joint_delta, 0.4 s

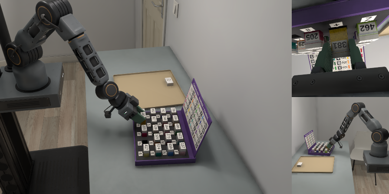R joints 39 40 108 106 23 -134, 524 -290 78, 68 -7 -73, 10 99 0, 33. Torso joints 525. Base. Camera 383 -1138 804, 15 79 -59, 98 -18 2

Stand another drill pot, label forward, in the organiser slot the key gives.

R499515495524503475496 B500500500
